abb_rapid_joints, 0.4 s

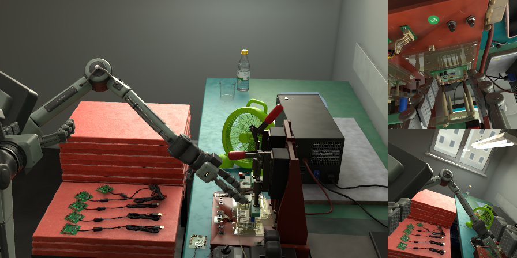R joints 68 40 0 127 -59 72 2, 321 -74 707, 6 100 -7, 99 -5 13, 116. L joints -55 141 33 92 59 -27 80, 767 284 314, 77 0 -64, -1 100 -1, 49. Torso joints 294. Camera 709 -1026 1186, -6 89 -45, 100 7 0
T_ROB_R: MoveAbsJ [68.3,40.0,-0.1,127.2,-59.5,71.6,2.0], vmax, fine, tool0;
T_ROB_R: g_MoveTo 116.0;
T_ROB_L: MoveAbsJ [-54.6,141.4,32.6,92.5,58.9,-26.8,80.4], vmax, fine, tool0;
T_ROB_L: g_MoveTo 49.3;
Set_torso [293.8];

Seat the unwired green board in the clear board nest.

T_ROB_R: MoveAbsJ [68.3,40.0,-0.1,127.1,-59.4,71.6,1.9], vmax, fine, tool0;
T_ROB_L: MoveAbsJ [-58.1,142.0,35.6,88.4,61.0,-27.2,77.2], vmax, fine, tool0;
T_ROB_L: g_MoveTo 29.8;
